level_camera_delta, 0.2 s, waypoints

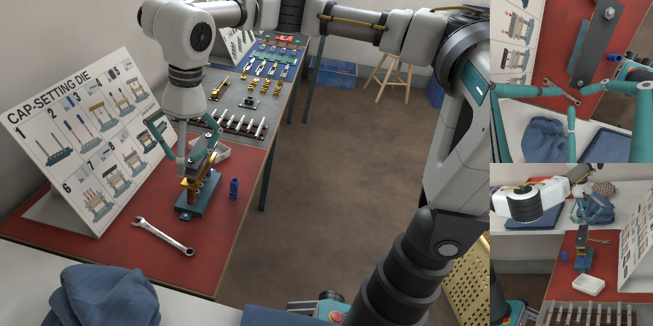R -90 464 571, -3 100 -4, 90 1 -43, 36, tips 0 -25 167, 21 12 168, -21 12 168. Base. Camera 597, 6 60 80, 100 -9 0

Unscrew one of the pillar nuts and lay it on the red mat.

R513494521503557495501t500500500i500500500m500501500 B500500500
